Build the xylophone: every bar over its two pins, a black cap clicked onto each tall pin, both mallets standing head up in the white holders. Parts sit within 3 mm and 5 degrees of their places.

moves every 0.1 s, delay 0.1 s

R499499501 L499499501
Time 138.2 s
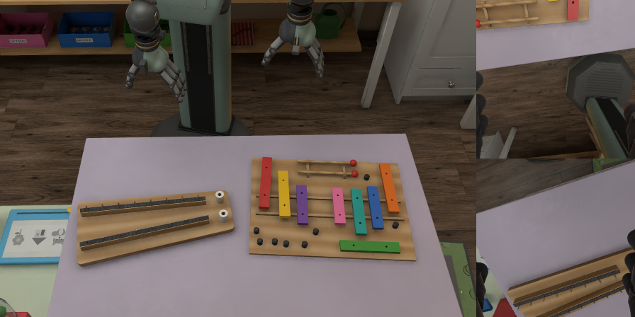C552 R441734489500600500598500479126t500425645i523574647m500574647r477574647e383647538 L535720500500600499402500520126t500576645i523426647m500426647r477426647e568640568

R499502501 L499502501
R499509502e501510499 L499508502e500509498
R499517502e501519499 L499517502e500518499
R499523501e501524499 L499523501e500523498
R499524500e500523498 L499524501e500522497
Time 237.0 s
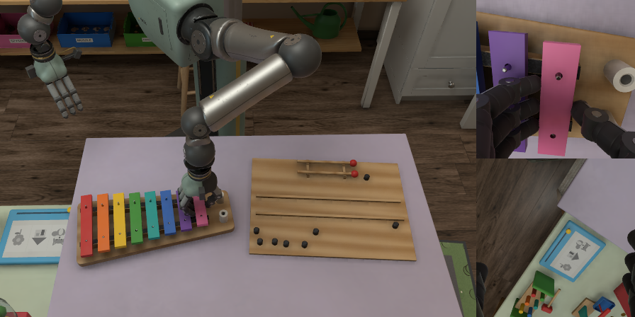C552 R368751499500600500562500422126t500425645i523574647m500574647r477574647e355665574 L471785429495600499598505519028t500523644i523478647m500477646r477477646e533685468

L500496501t500501500i500498500m500498500r500498500
L500496501t500504500i500496500m500496500r500496500
L500495501
L501488501i500497500r500498500
L504481501500499500500r500499500
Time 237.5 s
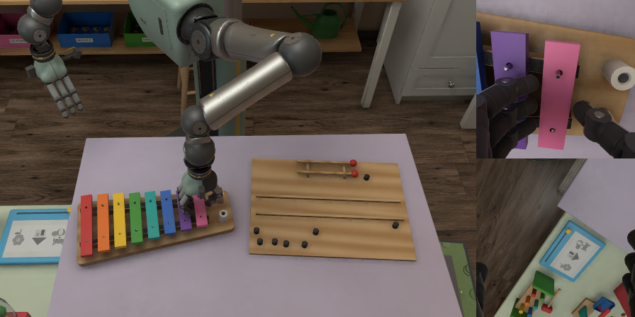C552 R368751499500600500562500422126t500425645i523574647m500574647r477574647e355665574 L471782429495600499598505519036t500527644i523474647m500474646r477474646e533683469

L517481501t500501501
L533485499500498500500
L545493498500497500500t500501500
L551498498500497500500t500501500
L554501498500497500500
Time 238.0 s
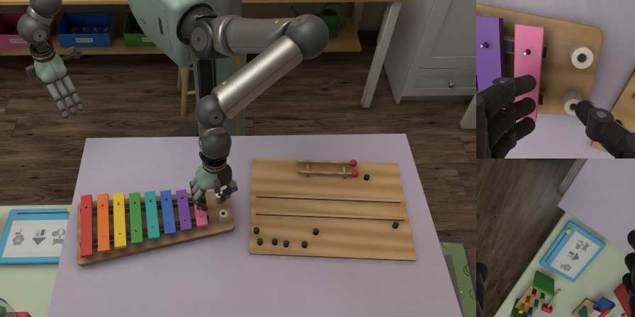C552 R368751499500600500562500422126t500425645i523574647m500574647r477574647e355665574 L490776428495600499597505523037t500528645i523473647m500473646r477473646e540676481

L553501498500497500500
L552501498500497499500
L552500497500497499500
L553500497500497499500
L553501498499497499500
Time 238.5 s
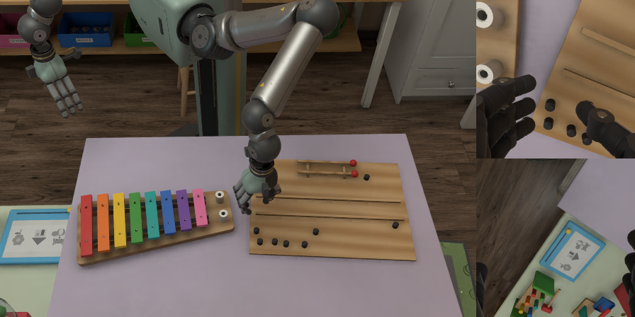C552 R368751499500600500562500422126t500425645i523574647m500574647r477574647e355665574 L516777426495600499596505528037t500529645i523473647m500473646r477473646e544673492

L553501498499497500500
L554500498500497500500
L553500497500497499500
L552501497500497499500
L552501497500497499500
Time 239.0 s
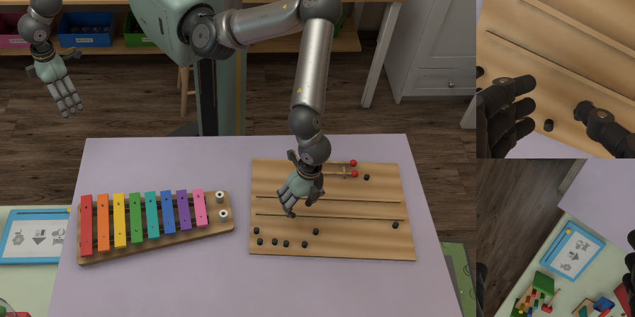C552 R368751499500600500562500422126t500425645i523574647m500574647r477574647e355665574 L545778424496600499594504533037t500529645i523473647m500473646r477473646e546673495

L553501498500497500500
L553501498499497500500
L553501498499497499500
L552501498500497499500
L552500497500497499500
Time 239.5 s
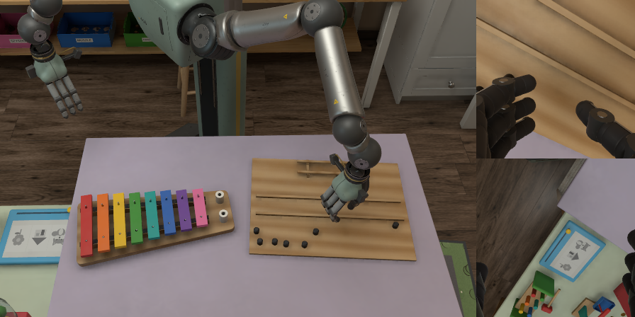C552 R368751499500600500562500422126t500425645i523574647m500574647r477574647e355665574 L574779423496600498592504538038t500529645i523473647m500473646r477473646e546678490

L553501497500497499500
L553501498500497499500
L549502498500497499500
L545504498499497499500
L532507499
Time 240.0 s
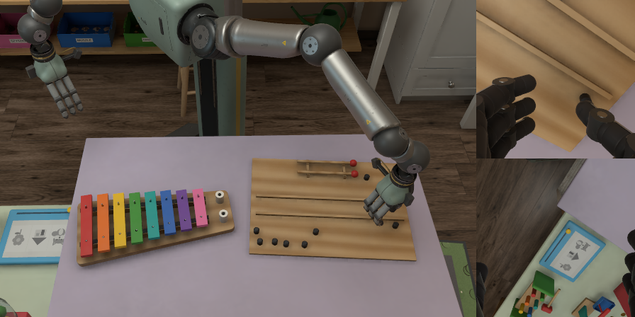C552 R368751499500600500562500422126t500425645i523574647m500574647r477574647e355665574 L601781421496600499590504543038t500529645i523473647m500473646r477473646e546693477

L519508500
L508505501
hold
hold
hold
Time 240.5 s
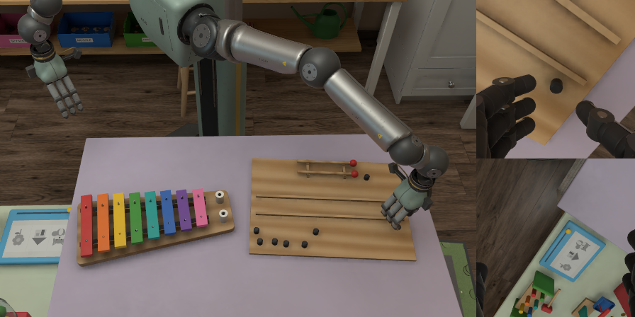C552 R368751499500600500562500422126t500425645i523574647m500574647r477574647e355665574 L608784420497600498590504544038t500529645i523473647m500473646r477473646e546700475

L499508502t500498500i500503500m500501500r500502500
L499516502501500500500t500495500i500506500m500505500r500505500
L499519502
L499517501t500495500i500505500m500505500r500505500
L499513501t500499500i500502500m500501500r500501500
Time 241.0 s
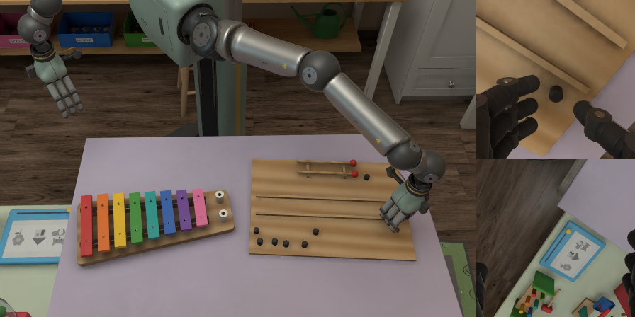C552 R368751499500600500562500422126t500425645i523574647m500574647r477574647e355665574 L608790421497600499590503544030t500525645i523478647m500477646r477477646e547704474

L500509502t500494499i500504499m500503500r500503500
L500504502t500498500i500501500m500502500r500501500
Lt500496499i500503499r500502500
Lt500500501i500499500r500501500
hold
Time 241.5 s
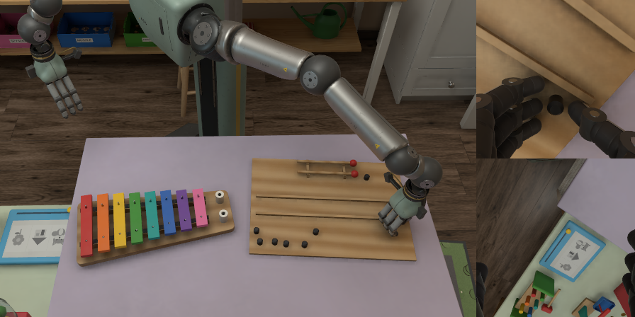C552 R368751499500600500562500422126t500425645i523574647m500574647r477574647e355665574 L608794421497600499590503544022t500521645i523481646m500481646r477481646e547705474

Lt500500501i500501500m500501500r500501500
Lt500496500i500505500m500505500r500505500
Lt500495500
Lt500494500i500505500m500505500r500505500
Lt500495500i500504500m500505500r500504500
Lt500497499i500502500m500502500r500502500
Lt500494497i500503499m500503499r500502499
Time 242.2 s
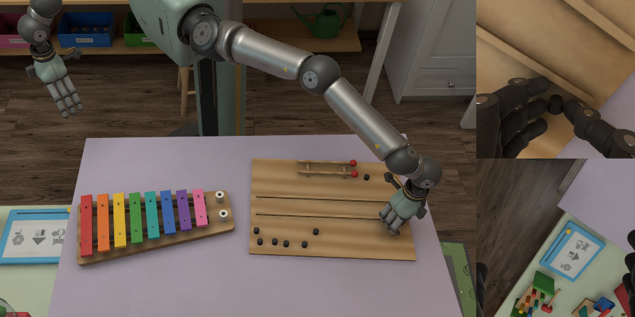C552 R368751499500600500562500422126t500425645i523574647m500574647r477574647e355665574 L608794421497600499590503544013t500516645i523486647m500485647r477487646e547705474

Lt500493497m500504498r500502499
L500498502t500493498i500505499m500506498r500503499
L500490502t500494498i500504499m500508497
L499479502
L494466503
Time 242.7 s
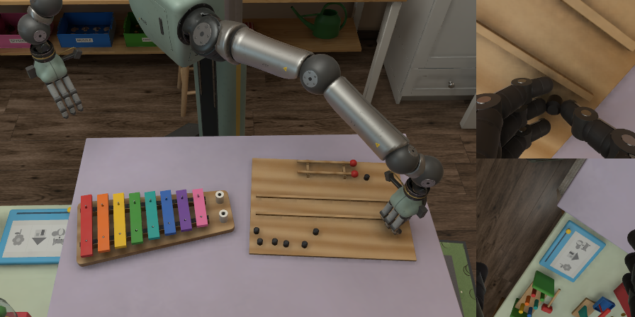C552 R368751499500600500562500422126t500425645i523574647m500574647r477574647e355665574 L608788421497600499590503544011t500513644i523490646m500484647r477490645e547703474

L486460504t500498499i500499500m500507498
L470467505499501501500i500499500r500499500
L453480507499502501500
L445490508500503500500m500506498
L444496508500504500500t500496499i500501500m500506498r500501500
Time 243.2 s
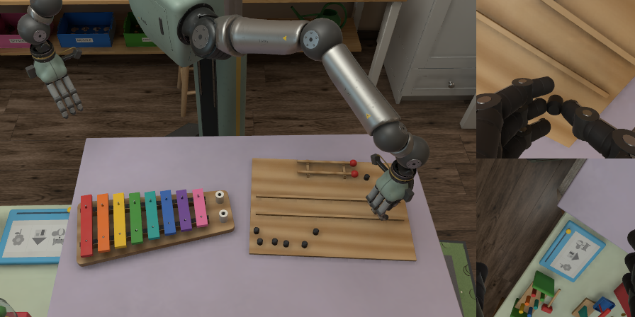C552 R368751499500600500562500422126t500425645i523574647m500574647r477574647e355665574 L590776423498600498591503542012t500514644i523489646m500485647r477489645e546681486

L444499508500504501500t500495499m500507498e499479521
L443499508500503501500t500496499m500506498r500501500
L444498508500503501500
L445498508500503501500t500497499i500499500r500499500
L445498509500504501500t500498499
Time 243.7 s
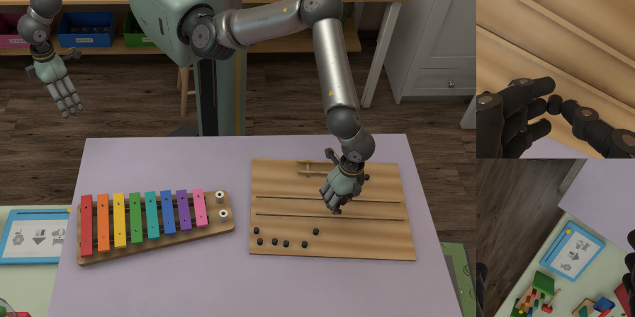C552 R368751499500600500562500422126t500425645i523574647m500574647r477574647e355665574 L556776427497600498594503535012t500514645i523490646m500485647r477490645e546672497

L444498509500504501500
L444498508500503501500
L445498508500503500500t500497499
L444499508501503500500
L444499508501503501500
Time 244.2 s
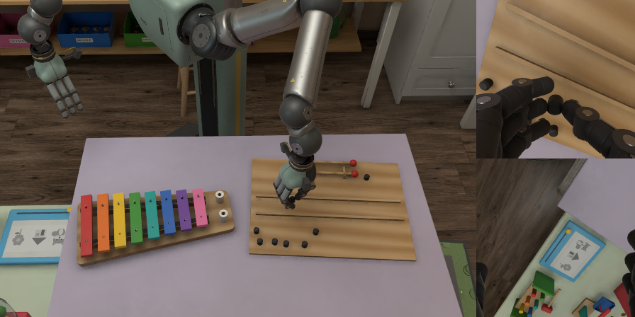C552 R368751499500600500562500422126t500425645i523574647m500574647r477574647e355665574 L529775430498600498595503530012t500515645i523489646m500485647r477489645e546670498

L445498508500503501500
L444498509500504501500
L445498508500504500500
L444498508500503500500
L445498508500503501500
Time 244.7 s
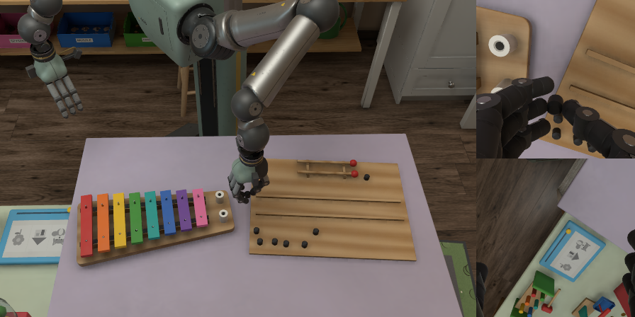C552 R368751499500600500562500422126t500425645i523574647m500574647r477574647e355665574 L495775434497600498597503523012t500515645i523489646m500485647r477489645e543673489

L445498508500503501500
L448499508500503500500
L453500507500503500500
L464503506
L477504504
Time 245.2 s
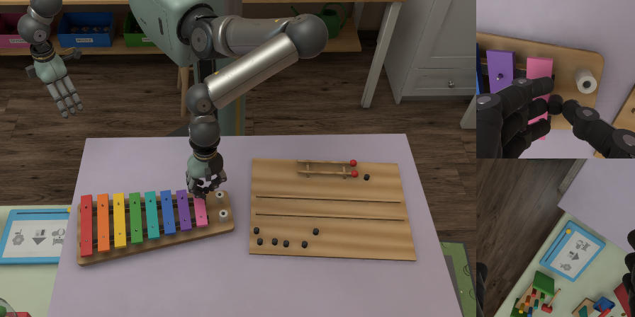C552 R368751499500600500562500422126t500425645i523574647m500574647r477574647e355665574 L471776437497600499598503519012t500515645i523489646m500485647r477489645e535679474

L490503503
hold
L500499501
hold
L500499501500501501500
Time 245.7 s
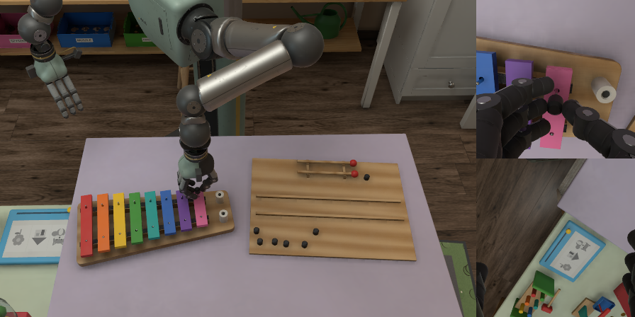C552 R368751499500600500562500422126t500425645i523574647m500574647r477574647e355665574 L470776437497600499598503519012t500515645i523489646m500485647r477489645e534680471

L501503501500501503500
L502507501500500505500
L502508501500500504500
L501507501
L499507501
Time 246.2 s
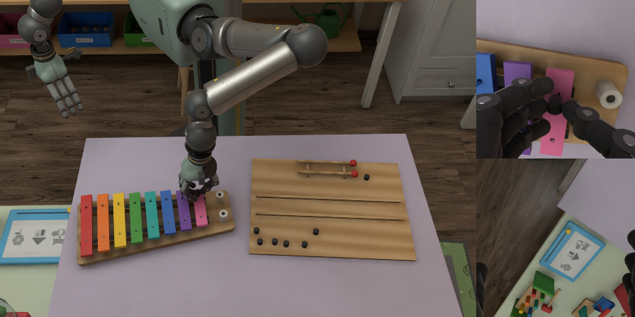C552 R368751499500600500562500422126t500425645i523574647m500574647r477574647e355665574 L470780436491600499598509518012t500515645i523489646m500485647r477489645e536682473

L499506502
L500503502
hold
hold
L500499501t500497499m500504498
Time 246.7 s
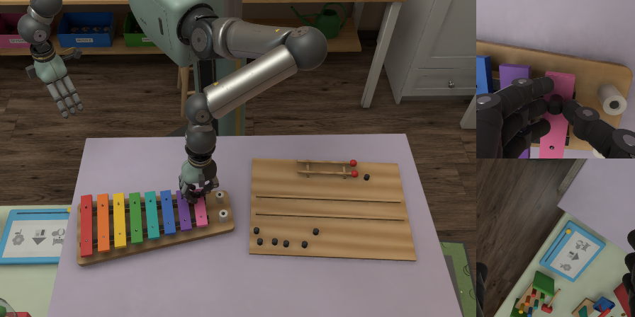C552 R368751499500600500562500422126t500425645i523574647m500574647r477574647e355665574 L470782437492600499598509518012t500515645i523489646m500485647r477489645e536683472

L500500501t500499500m500501500
Lt500501500m500499500
Li500499500r500499500
Lt500501500i500498500m500499500r500498500
Lt500501500m500499500
Lt500503500i500496500m500497500r500496500
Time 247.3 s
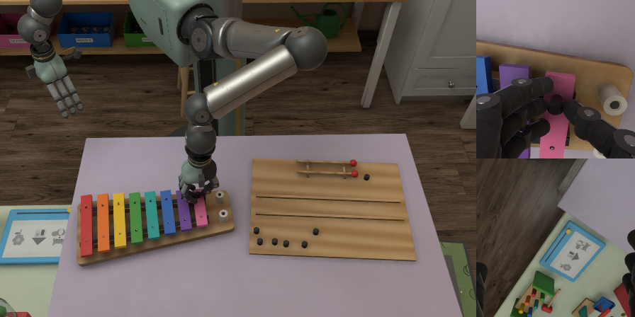C552 R368751499500600500562500422126t500425645i523574647m500574647r477574647e355665574 L470782437492600499598509518015t500517645i523488646m500484647r477488645e536683472

L500497501t500506500i500494501m500496500r500494501
L500491501i500494501r500494501
L501484501t500503500i500495501
L501480502
L500480502r500498500
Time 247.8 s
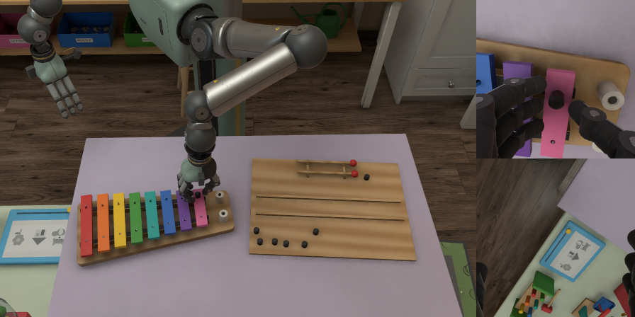C552 R368751499500600500562500422126t500425645i523574647m500574647r477574647e355665574 L470778436492600499598509518024t500522645i523482647m500480647r477482646e537681474

L500488501
L500495501i500499500
hold
hold
B501499501
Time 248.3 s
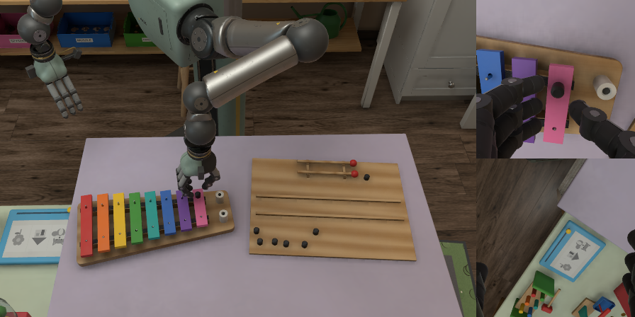C552 R368751499500600500562500422126t500425645i523574647m500574647r477574647e355665574 L470774437492600499598509518024t500522645i523480647m500480647r477480646e537680475

B506495506
B515486514
B526475524
B536467532
B542462537
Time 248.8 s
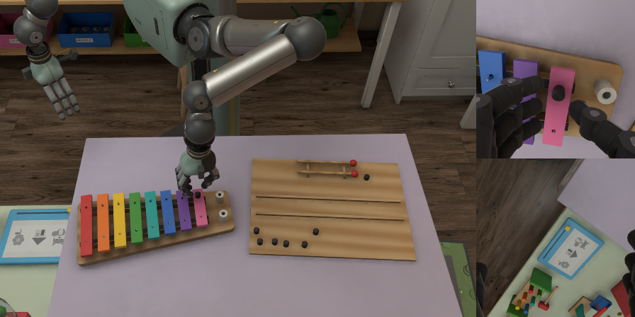C552 R360751495500600500568500426126t500425645i523574647m500574647r477574647e342665568 L466774439491600498596509525024t500522645i523480647m500480647r477480646e530680481

B543461538
B542462538
B537466534
L502499501500500500500 B530473527
B520482519
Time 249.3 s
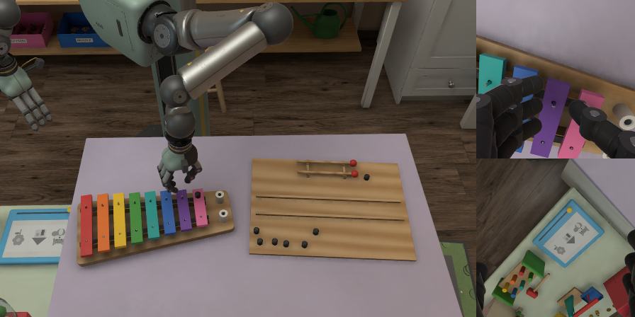C552 R345751484500600500576500435126t500425645i523574647m500574647r477574647e317665554 L456774441492600497593508536024t500522645i523480647m500480647r477480646e514680492

B508492508
hold
hold
hold
hold
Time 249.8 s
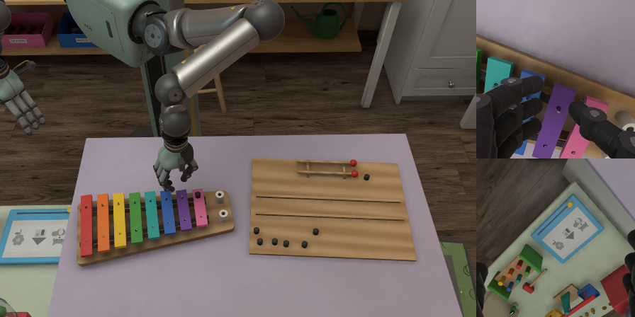C552 R344751482500600500578500437126t500425645i523574647m500574647r477574647e315665552 L456774442492600497592509538024t500522645i523480647m500480647r477480646e513680494

hold
hold
L501499502
hold
hold
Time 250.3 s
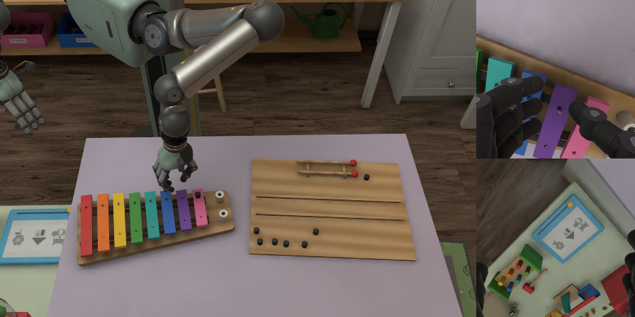C552 R343751482500600500577500437126t500425645i523574647m500574647r477574647e315665552 L455774442492600497592508538024t500522645i523480647m500480647r477480646e512680493

L509499503500498500500
L519500504500495500500
L531500506500491500500
L542501507500489499500
L548501508500487499500
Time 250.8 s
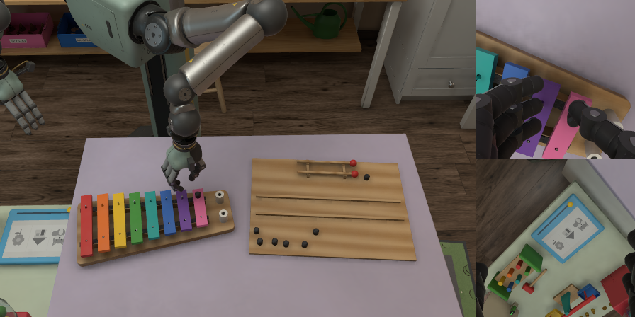C552 R343751482500600500577500437126t500425645i523574647m500574647r477574647e315665552 L465774444493600497588508547024t500522645i523480647m500480647r477480646e516677503

L550501509500486499500
L551501509500486499500
L551501508500486499500
L552501508500486500500
L552502509500486500500
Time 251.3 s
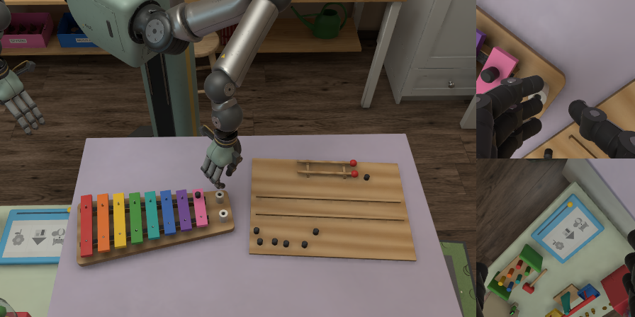C552 R343751482500600500577500437126t500425645i523574647m500574647r477574647e315665552 L496776448494600495571507570024t500522645i523480647m500480647r477480646e519674519

L551502509500487499500
L551501508500486499500
L552501508500486499500
L551501508501486499500
L552501508501486499500
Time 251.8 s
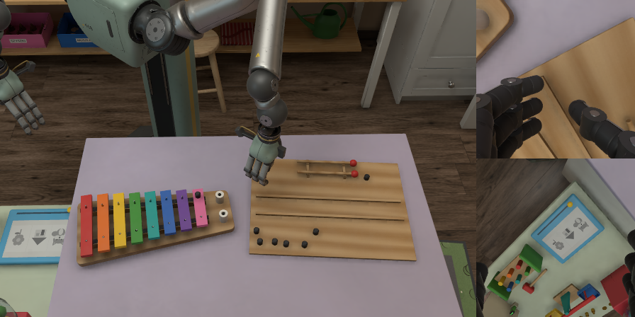C552 R343751482500600500577500437126t500425645i523574647m500574647r477574647e315665552 L524777452496600495551506586024t500522645i523480647m500480647r477480646e520674525

L551502508500486499500
L551502508500486499500
L552501509500486499500
L552501509500486499500
L550502508501487499500
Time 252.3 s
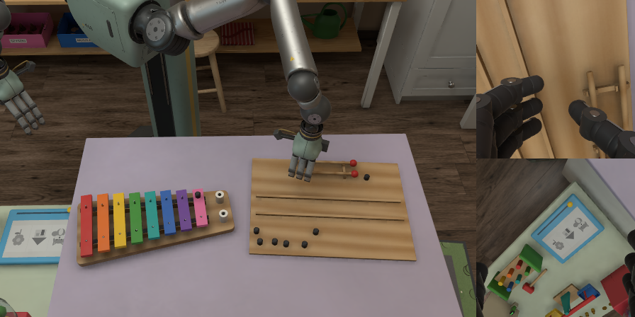C552 R343751482500600500577500437126t500425645i523574647m500574647r477574647e315665552 L552778456498600495527506596024t500522645i523480647m500480647r477480646e522677524

L552502508501486499500
L551501508500486499500
L551501508500487499500
L551501508501487499500
L549503508501487499500
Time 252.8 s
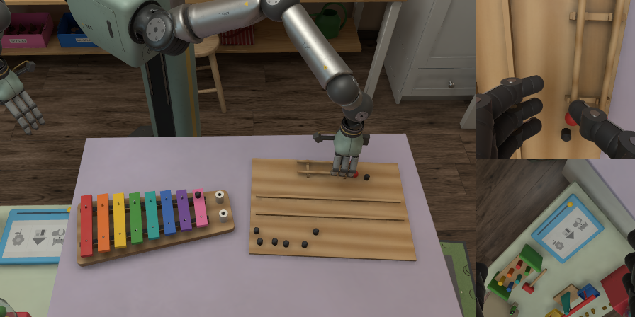C552 R343751482500600500577500437126t500425645i523574647m500574647r477574647e314665552 L580780460499600496502504600024t500522645i523480647m500480647r477480646e524686513

L543505507500488499500
L531507505500493499500
L518508504
L507505503
hold
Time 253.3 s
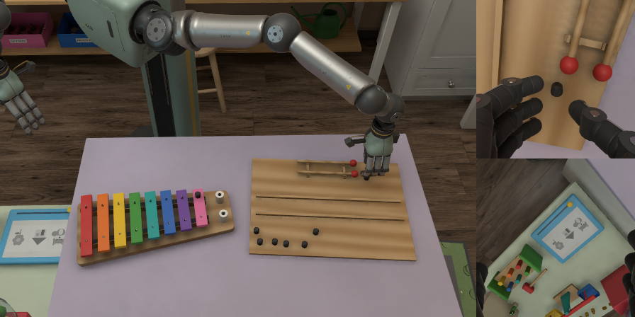C552 R343751482500600500577500437126t500425645i523574647m500574647r477574647e314665552 L594784462500600497491503600024t500522645i523480647m500480647r477480646e525697503

hold
L500499501
hold
hold
L500508501499499500500
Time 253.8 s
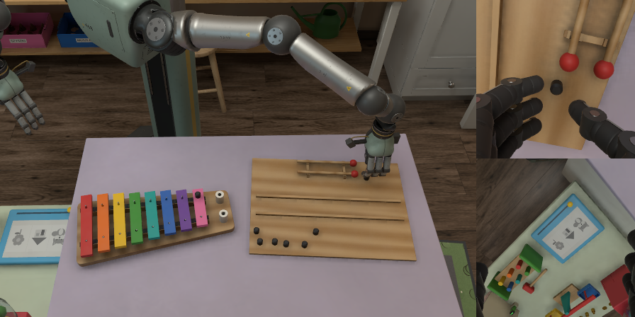C552 R343751482500600500577500437126t500425645i523574647m500574647r477574647e314665552 L595784462501600497491503600024t500522645i523480647m500480647r477480646e525697502

L500516501
L500519501
L500517501
L499514501
L499509501
